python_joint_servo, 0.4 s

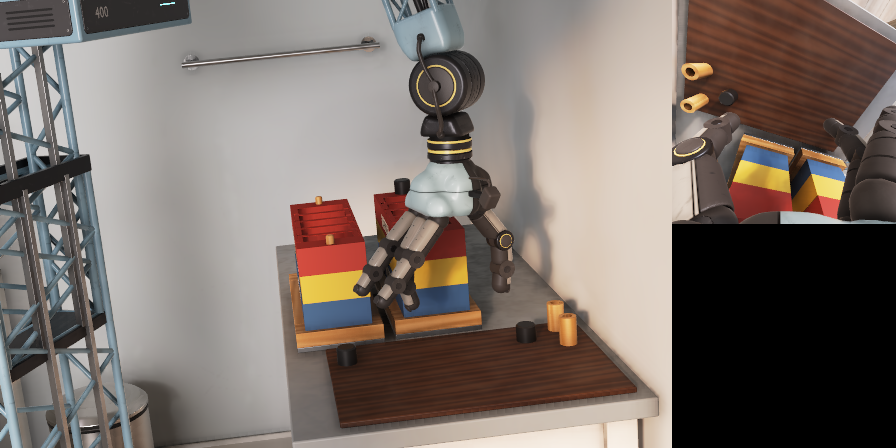R joints 8 67 -1 95 -2 19 130, 703 -113 107, -3 -3 -100, -73 -69 4, 116, tips 0 -73 176, 30 123 158, 0 66 179, -30 125 157. Torso joints 819. Base. Camera 1042 -1423 537, -35 91 -24, 94 33 -9
arm.servo_j([0.141, 1.178, -0.024, 1.655, -0.041, 0.329, 2.273])
arm.gripper.move(0.116)
arm.move_thumb(0.000, -0.073, 0.176)
arm.move_index(0.030, 0.123, 0.158)
arm.move_middle(0.000, 0.066, 0.179)
arm.move_ring(-0.030, 0.125, 0.157)
torso.move(0.819)
base.move(0.000, 0.000, 0.000)

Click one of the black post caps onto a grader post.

arm.servo_j([0.177, 1.156, -0.026, 1.780, -0.054, 0.231, 2.214])
arm.gripper.move(0.089)
arm.move_thumb(0.000, -0.061, 0.176)
arm.move_index(0.030, 0.125, 0.158)
arm.move_middle(0.000, 0.049, 0.178)
arm.move_ring(-0.030, 0.124, 0.157)
